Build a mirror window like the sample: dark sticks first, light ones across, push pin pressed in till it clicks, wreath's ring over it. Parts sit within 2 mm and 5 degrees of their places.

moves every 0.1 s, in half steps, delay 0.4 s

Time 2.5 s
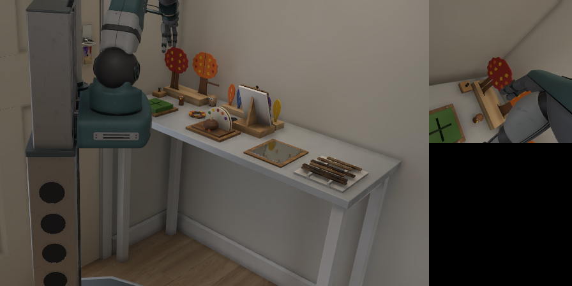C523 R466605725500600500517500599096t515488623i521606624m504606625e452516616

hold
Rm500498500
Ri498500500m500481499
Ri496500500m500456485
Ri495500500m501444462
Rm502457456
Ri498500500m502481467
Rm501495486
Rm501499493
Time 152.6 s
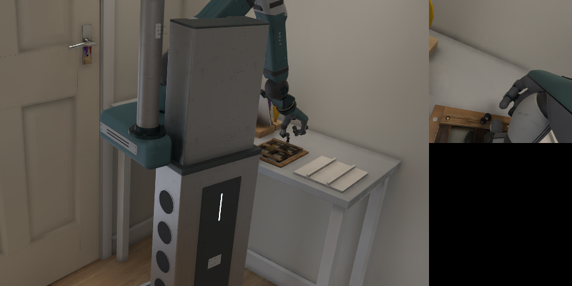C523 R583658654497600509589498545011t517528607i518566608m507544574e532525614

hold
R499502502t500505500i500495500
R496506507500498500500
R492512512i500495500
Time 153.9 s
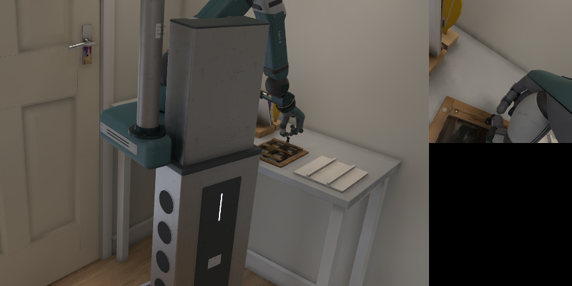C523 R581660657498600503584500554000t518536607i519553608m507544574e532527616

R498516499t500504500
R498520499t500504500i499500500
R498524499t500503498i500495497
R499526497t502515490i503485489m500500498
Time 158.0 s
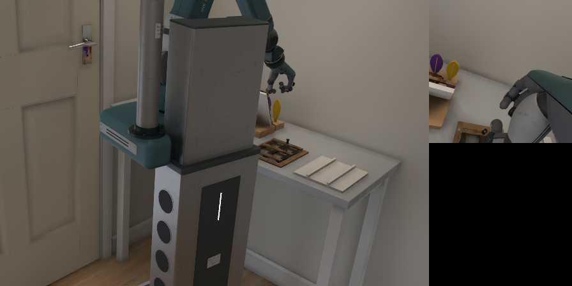C523 R562622662492599515588500547011t517528606i518566608m506543574e498506598

R497500501 B565502530
B566502531
B562501527
B555501525
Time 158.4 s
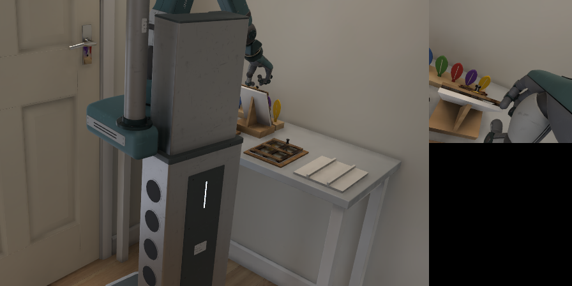C523 R542622681491599514585500553011t517528606i518566608m506543574e482506614

B546501522
B534501517
R503500499 B521500509
hold
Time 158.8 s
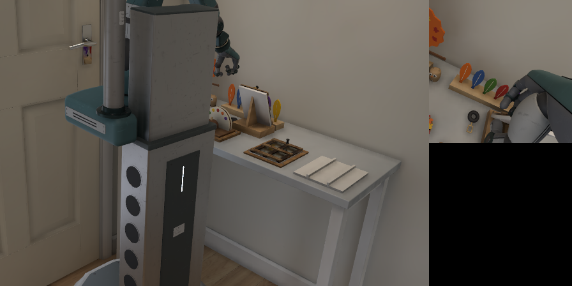C523 R516622704490599513580500560011t517528606i518566608m506543574e461506632

hold
hold
hold
hold
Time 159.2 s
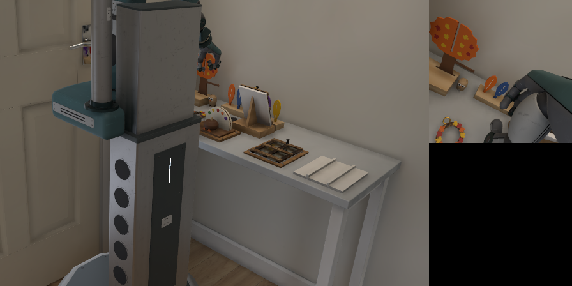C523 R505622712490599513578500562011t517528606i518566608m506543574e453506639

hold
R501518503
R502538507
R505562510
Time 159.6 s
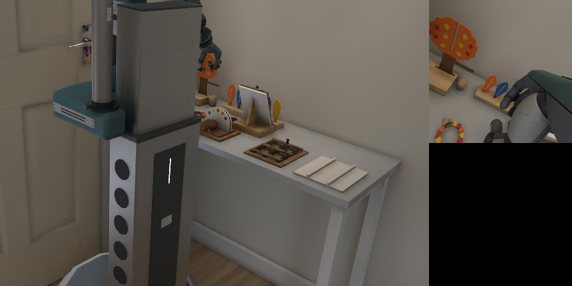C523 R505622712490599513578500562011t517528606i518566608m506543574e453506638

R506580508
R501592504
R497596501
R494594498502500501500
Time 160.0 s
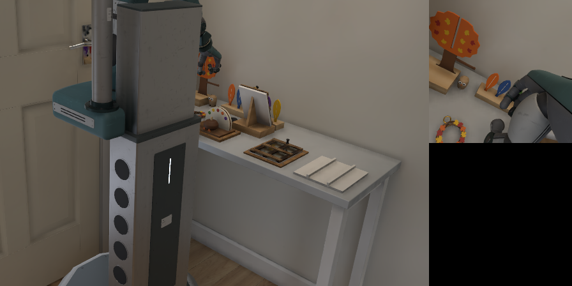C523 R506632713489599513578500562011t517528606i518566608m506543574e458508644

R494586494
R492568493
R494548494
R497526495
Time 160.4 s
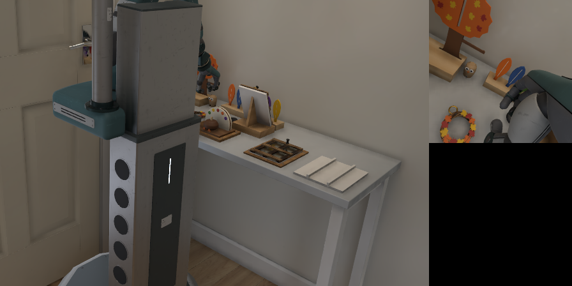C523 R506649714489599513578500562011t517528606i518566608m506543574e469517658

hold
hold
hold
hold
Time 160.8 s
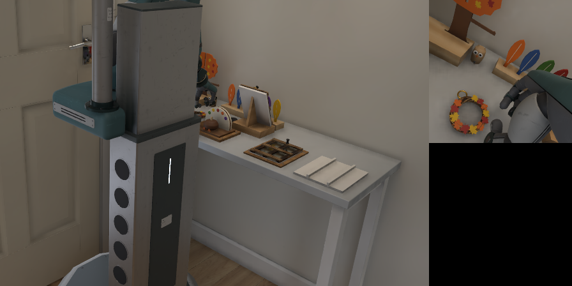C523 R504660712489599513578500562011t517528606i518566608m506543574e474524665

R501508522500498500500
R502520545502496501500
R503534562501494503500
R501540559501494503500
R500542538
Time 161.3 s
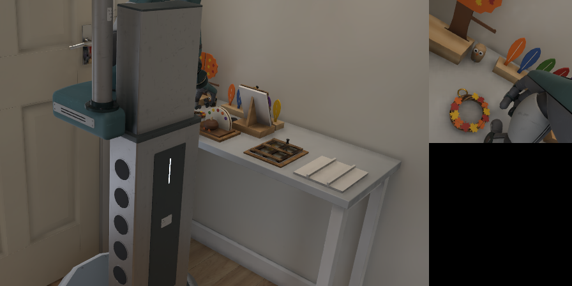C523 R505661715489598514578500563011t517528606i518566608m506543574e474525666

R499540516
R499528504
hold
hold
